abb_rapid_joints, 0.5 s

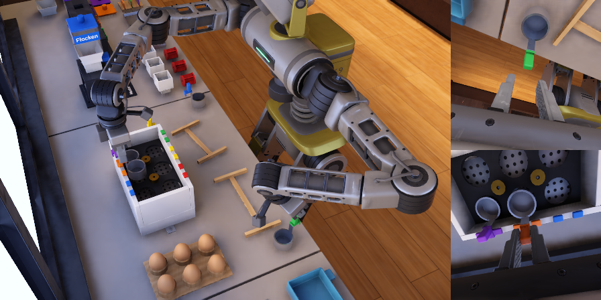R joints 97 1 -99 56 -79 86 -126, 532 14 189, 0 0 -100, 0 100 0, 15. L joints 106 93 -120 134 -76 99 53, 179 326 142, -49 -10 -87, 20 -98 0, 33. Torso joints 406. Base. Camera 629 900 1070, -29 -64 -71, -91 41 0
T_ROB_R: MoveAbsJ [96.7,0.9,-99.0,55.8,-79.5,86.3,-125.9], vmax, fine, tool0;
T_ROB_R: g_MoveTo 14.9;
T_ROB_L: MoveAbsJ [106.4,93.0,-119.6,133.7,-76.1,99.2,53.0], vmax, fine, tool0;
T_ROB_L: g_MoveTo 33.3;
Set_torso [406.5];
Set_base [0.0,0.0,0.0];

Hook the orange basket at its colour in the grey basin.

T_ROB_R: MoveAbsJ [94.8,1.0,-99.9,56.2,-80.6,84.4,-125.5], vmax, fine, tool0;
T_ROB_R: g_MoveTo 0.0;
Set_base [0.1,0.0,0.0];
